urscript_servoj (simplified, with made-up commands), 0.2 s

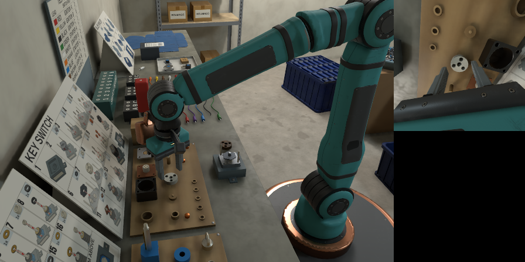R joints 12 -2 115 0 67 63, 597 -112 38, 0 0 -100, 97 26 0, 52. Camera 791 529 596, -34 -77 -54, -91 41 -1
servoj([0.2055, -0.0434, 1.9999, -0.0033, 1.1779, 1.1042])
rq_move(135)

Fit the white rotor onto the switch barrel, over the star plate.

servoj([0.2049, -0.0326, 2.0249, -0.0033, 1.1418, 1.1048])
